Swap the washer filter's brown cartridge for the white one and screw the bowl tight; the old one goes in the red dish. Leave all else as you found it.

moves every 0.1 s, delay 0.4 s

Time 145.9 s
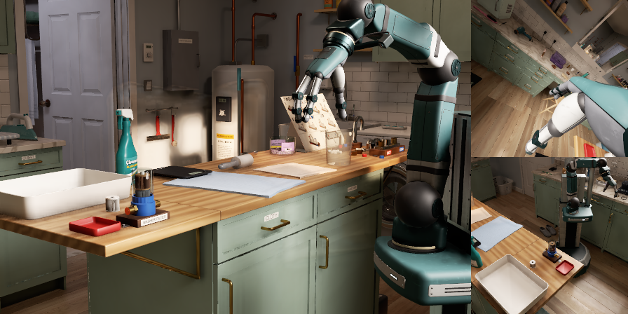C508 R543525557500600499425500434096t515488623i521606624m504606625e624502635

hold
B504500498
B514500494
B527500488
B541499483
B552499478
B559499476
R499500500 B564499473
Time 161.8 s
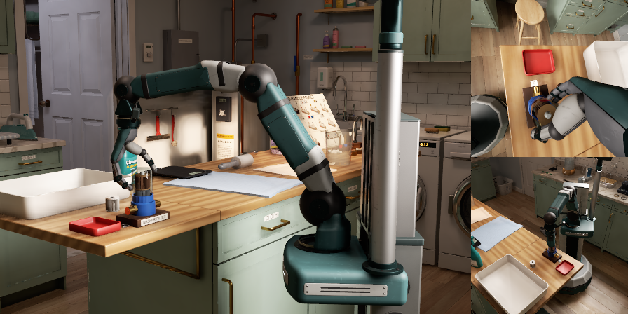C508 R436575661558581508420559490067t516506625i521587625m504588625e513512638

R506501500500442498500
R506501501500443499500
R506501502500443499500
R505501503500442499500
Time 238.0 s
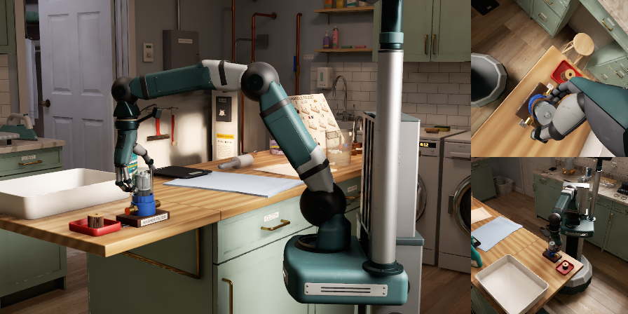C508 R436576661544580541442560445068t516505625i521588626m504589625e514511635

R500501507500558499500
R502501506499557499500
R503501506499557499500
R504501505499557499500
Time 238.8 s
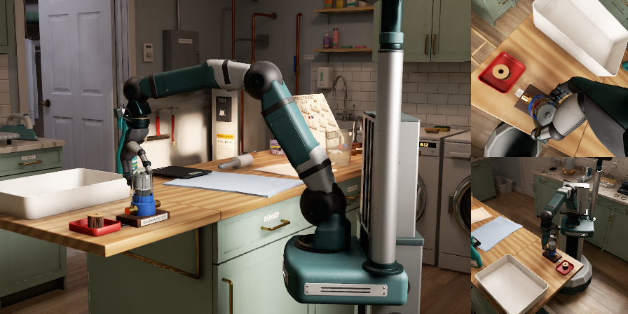C508 R435576662536581453450559563068t515506624i521588626m504589625e516510639

R506501499499557499500
R506501498499557499500
R505501496499558499500
R504501495499558499500
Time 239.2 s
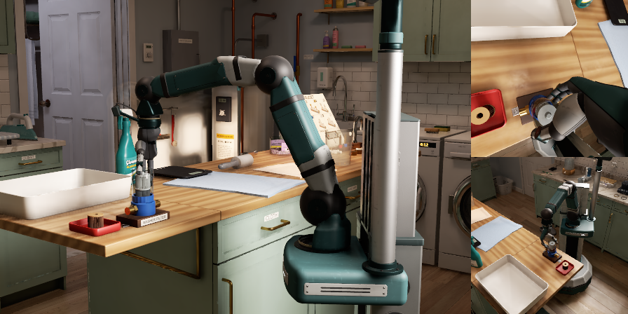C508 R436576663490580441511560579068t515505624i521588626m503589625e523507637

R503501494500556500500
R502501495500548500500
R501501496500539501500t502528497i499484499m501489499
R500501497500523501500t501510500i500495500m500496500
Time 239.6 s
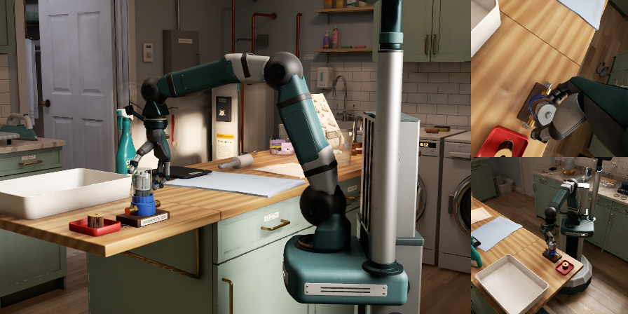C508 R437576663450580467567560544068t516505625i521588626m503589625e528505635

Rt500499500i500501500m500501500
R500501500500499501500t500497500i500503500m500504500
R500500501500493501500t500496500i500505500m500506500
R499500502500481501500t500493500i500509500m500508500
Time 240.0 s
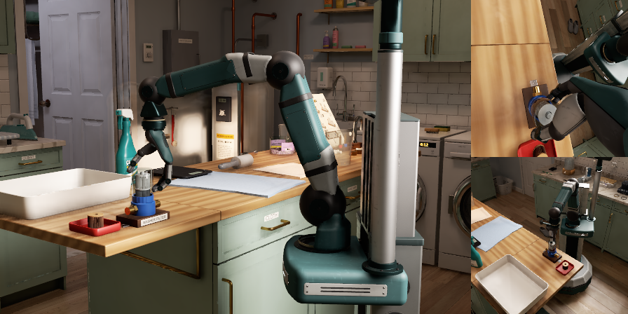C508 R437576662440580503580560495068t516505624i521588626m504589625e529504633

R498500504500467501500t499494500i500506500m500504500
R498500505500454500500t499497500i500502500
R497500505500445500500t500501500
R496500504500440500500t500502500
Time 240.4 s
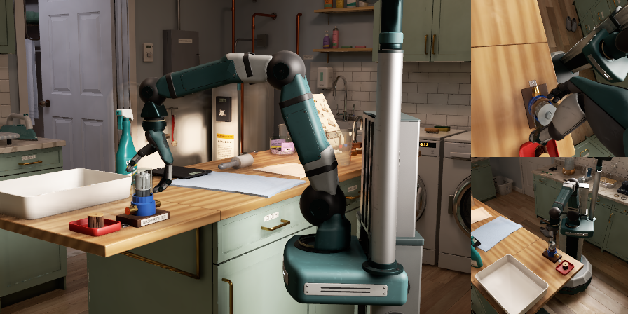C508 R437576662440580501580560499077t516500624i521592626m504593625e529504632

R494500503500439500500
R494500503500440500500
R493500502500440501500
R494500499500440501500
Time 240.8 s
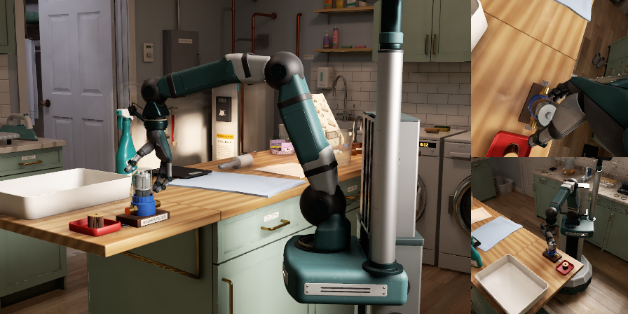C508 R437576663453580463563560550084t515497624i521596626m504596625e529505634

R494500497500440500500
R494500497500440500500
R495500496500439500500
R497500495500439500500
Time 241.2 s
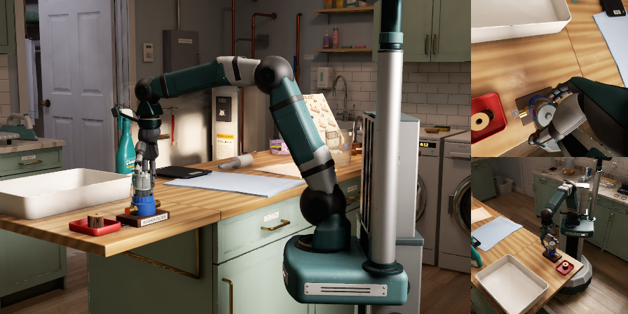C508 R436576663498580440502560580083t515498624i521596626m504596625e523507638

R498500494500440500500
R499500494500440500500
R500500493500441500500t500505500i500496500m500494500
R501500494500448500500
